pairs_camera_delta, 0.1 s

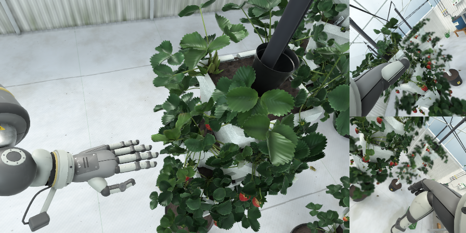R -46 316 406, -9 57 82, 95 -19 23, 81, tips 13 -10 103, 18 89 104, 3 90 105, -11 90 102, -24 88 86. L -113 129 524, 27 44 86, -90 43 7, 36, tips 46 -76 57, 23 -121 81, 4 -129 86, -15 -122 82, -32 -104 71. Camera 644, 9 -57 -82

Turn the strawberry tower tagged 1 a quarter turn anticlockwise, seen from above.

done
